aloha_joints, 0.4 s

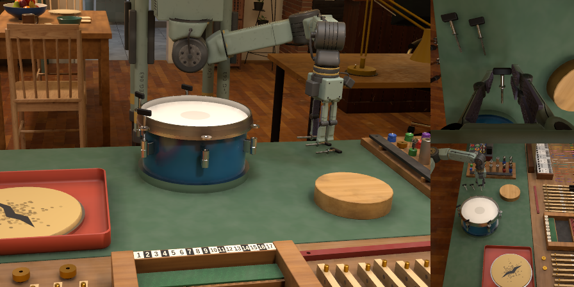R joints -81 105 85 96 -105 -93 60, 671 265 87, 0 0 -100, 97 23 0, 35. Torso joints 607. Base. Camera 2031 -313 554, -92 21 -33, 20 98 4
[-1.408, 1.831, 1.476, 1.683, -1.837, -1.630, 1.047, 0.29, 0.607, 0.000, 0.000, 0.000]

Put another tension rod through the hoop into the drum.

[-1.276, 1.880, 1.411, 1.730, -1.905, -1.673, 1.055, 0.27, 0.606, 0.000, 0.000, 0.000]
